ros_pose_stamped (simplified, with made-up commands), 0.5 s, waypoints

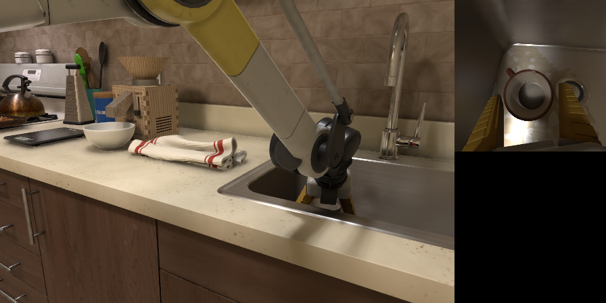R 722 465 790, 22 42 -88, 89 -45 0, 111. Camera 330 -176 1152, 22 94 -25, 97 -23 0
pose: {position: {x: 0.7217, y: 0.4649, z: 0.7895}, orientation: {x: -0.827, y: -0.507, z: -0.209, w: 0.125}}
gripper: {position: 0.1110}

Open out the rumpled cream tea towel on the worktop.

pose: {position: {x: 0.7149, y: 0.4496, z: 0.8228}, orientation: {x: -0.827, y: -0.507, z: -0.209, w: 0.125}}
